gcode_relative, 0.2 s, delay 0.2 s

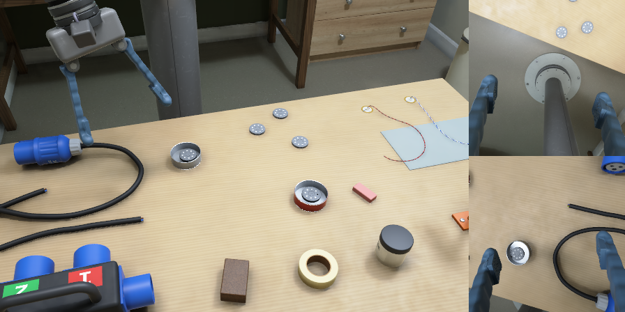R 542 -252 165, 30 17 -94, 13 -98 -14, 124. L 396 127 286, 0 0 -100, 0 -100 0, 124. Camera 1101 -325 589, -65 31 -69, 43 90 0

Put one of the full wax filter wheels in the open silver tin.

M2
